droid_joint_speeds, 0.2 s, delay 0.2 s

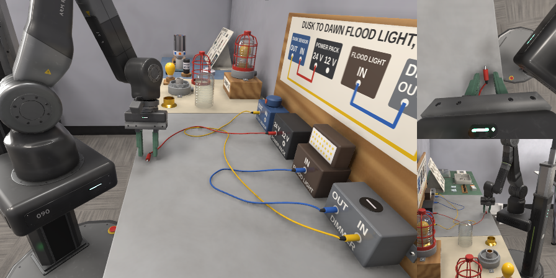R joints -76 29 131 -21 29 144, 215 206 802, 14 -16 -98, -76 -65 0, 30. Torso joints 386. Base. Camera 705 -166 1178, -52 71 -48, 79 62 5

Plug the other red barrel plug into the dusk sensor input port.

[0.00, 0.01, 0.00, -0.01, -0.01, 0.01, 0.72, 0.000, 0.000, 0.000, 0.00]
